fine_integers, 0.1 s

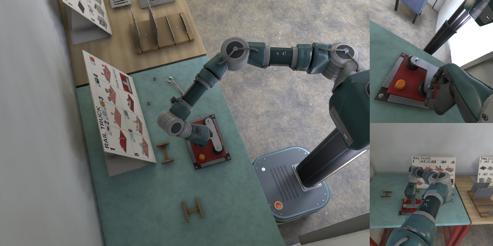R 542 -154 53, 1 1 -100, -97 23 -1, 8, tips 18 31 107, 18 63 108, 7 44 74, -10 40 66, -22 39 60. Base. Camera 730 291 1245, -12 -40 -91, -96 29 0
54208,-15373,5287,-19428,24489,86,760,1780,3097,10660,1807,6338,10762,655,4376,7431,-1014,4016,6556,-2162,3940,5952,0,0,0

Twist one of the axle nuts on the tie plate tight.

54209,-15528,5321,-24703,19349,-97,711,1782,3106,10659,1807,6334,10755,654,4386,7361,-1006,3985,6484,-2075,3959,5883,-2,2,-1
